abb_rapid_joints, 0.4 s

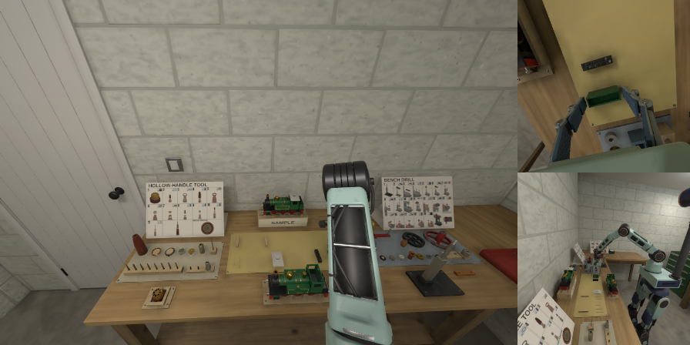R joints 11 54 -21 88 26 42 47, 535 -240 40, 1 -1 -100, 100 0 1, 81. Torso joints 453. Base. Camera 11 132 761, 88 -3 -48, -3 -100 0
MoveAbsJ [10.9,54.2,-21.2,88.0,25.6,42.0,46.7], vmax, fine, tool0;
g_MoveTo 80.8;
Set_torso [452.8];
Set_base [0.0,0.0,0.0];

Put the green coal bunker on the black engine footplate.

MoveAbsJ [11.0,54.2,-21.1,87.9,25.5,42.0,46.4], vmax, fine, tool0;
g_MoveTo 53.4;
Set_base [0.1,0.1,0.0];
